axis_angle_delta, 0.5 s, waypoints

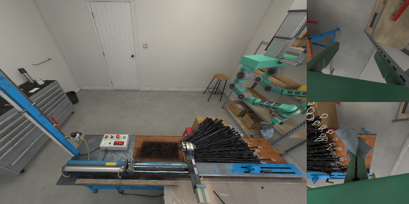R 490 -237 942, -1 0 -100, -2 100 0, 2. L 440 240 974, 0 0 -100, 20 98 0, 104. Base. Camera 804 -1528 1782, -74 20 -64, 25 97 1

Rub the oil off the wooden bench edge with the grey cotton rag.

right position: 2.4 -3.3 -10.6; rotation: 0.01 -0.30 0.95 0.9; gripper: 0.0
left position: 0.0 0.0 0.0; rotation: -0.12 0.99 -0.08 0.1
base: 0.0 0.1 0.0
